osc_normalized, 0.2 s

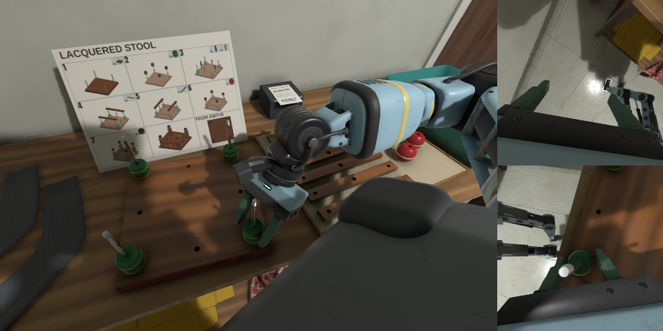R 352 -189 56, -4 50 -87, 100 10 1, 56. L 303 547 156, 0 0 -100, 0 -100 0, 110. Base. Head -39 47. Camera 193 -50 461, 53 -43 -73, -63 -78 0

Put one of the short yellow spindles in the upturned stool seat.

[0.002, -0.002, 0.238, 0.000, 0.000, 0.000, -0.02, 0.000, 0.000, 0.000, 0.000, 0.000, 0.000, -1.00, 0.000, 0.000, 0.000, 0.000, 0.000]
